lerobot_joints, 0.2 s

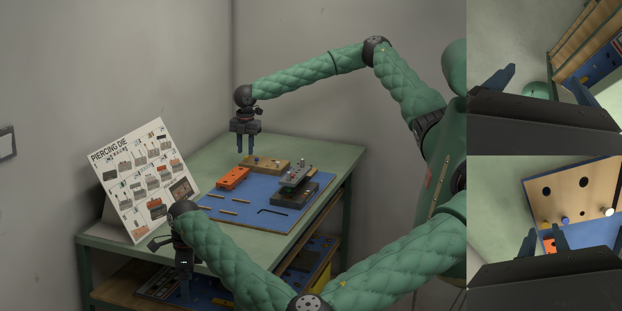R joints -21 107 5 99 104 -71 -55, 646 -712 87, 0 0 -100, -91 42 0, 32. L joints 71 33 -75 95 74 -96 59, 814 91 -3, 0 0 -100, 0 -100 0, 110. Torso joints 585. Base. Camera 682 1642 960, 0 -94 -35, -100 0 0
{"right_j1.pos": -20.8, "right_j2.pos": 106.9, "right_j3.pos": 5.1, "right_j4.pos": 98.8, "right_j5.pos": 103.5, "right_j6.pos": -71.3, "right_j7.pos": -55.0, "right_grip.pos": 29, "left_j1.pos": 70.9, "left_j2.pos": 32.7, "left_j3.pos": -74.6, "left_j4.pos": 95.1, "left_j5.pos": 74.1, "left_j6.pos": -95.8, "left_j7.pos": 59.4, "left_grip.pos": 100, "t1.pos": 585.4, "forward.pos": 0.0, "left.pos": 0.0, "turn_left.pos": 0.0}

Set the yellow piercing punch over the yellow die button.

{"right_j1.pos": -21.0, "right_j2.pos": 106.3, "right_j3.pos": 4.7, "right_j4.pos": 99.0, "right_j5.pos": 102.9, "right_j6.pos": -70.8, "right_j7.pos": -54.8, "right_grip.pos": 29, "left_j1.pos": 70.9, "left_j2.pos": 32.6, "left_j3.pos": -74.6, "left_j4.pos": 95.1, "left_j5.pos": 74.1, "left_j6.pos": -95.8, "left_j7.pos": 59.4, "left_grip.pos": 100, "t1.pos": 585.4, "forward.pos": 0.0, "left.pos": 0.0, "turn_left.pos": 0.0}
